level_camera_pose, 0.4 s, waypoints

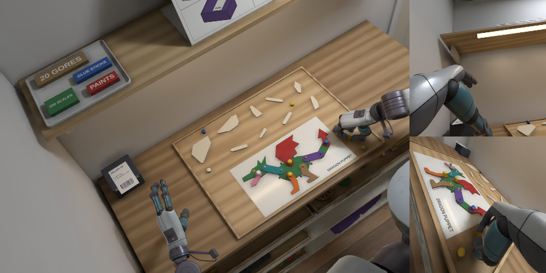R 330 1391 864, -1 100 1, -92 -1 40, 3, tips 24 40 133, 27 73 135, 9 54 86. L -298 1231 583, -9 40 91, 42 85 -33, 119, tips 22 14 152, 30 -130 154, 6 -130 154. Base. Camera 1402, -13 83 55, 99 16 0
R583848466499600501408499540003t500500500i500500500m500500500 L425808396491540591542585467119t500500500i500500500m500500500 B500500500

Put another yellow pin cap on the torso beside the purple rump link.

R575838463499600501407499537001t501502500i500499499m500500499
